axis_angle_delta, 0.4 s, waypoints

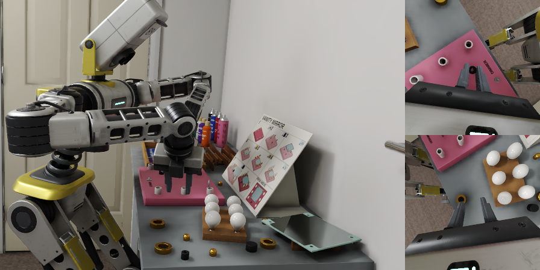R 371 -236 120, -6 47 -88, 99 11 0, 36. L 275 21 84, -20 -44 -88, -92 40 0, 16. Base. Camera 573 -1149 430, -16 97 -18, 98 18 8

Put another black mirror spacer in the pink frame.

right position: 0.0 0.0 0.0
left position: 0.1 0.0 -0.5; rotation: 0.37 -0.71 0.60 0.1; gripper: 1.0
base: 0.0 0.0 0.0
